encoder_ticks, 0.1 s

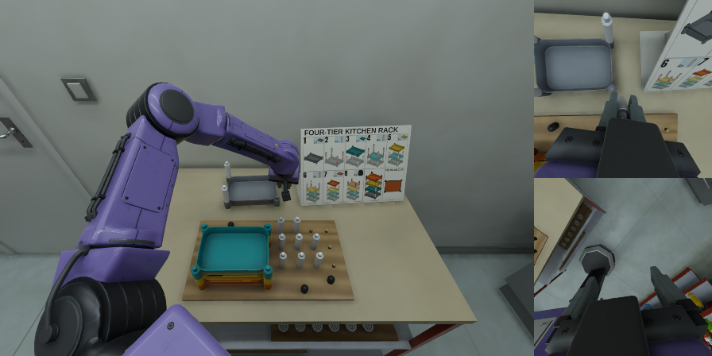R joints 165 -15 -52 100 52 -99 -23, 372 -454 475, 0 0 -100, 0 -100 0, 94. L joints 122 35 23 88 -74 -44 86, 622 363 140, 37 20 -91, 47 -88 0, 21. Torso joints 833. Base. Head 38 44. Camera 115 50 734, 57 44 -69, 61 -79 0
3923,1874,1458,3190,2640,919,1790,94,3432,2448,2308,3047,1209,1549,3025,21,833,0,0,2048,2476,2544

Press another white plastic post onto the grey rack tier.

3923,1876,1457,3187,2640,917,1790,94,3392,2473,2307,2997,1204,1578,2967,0,832,0,0,2048,2474,2544
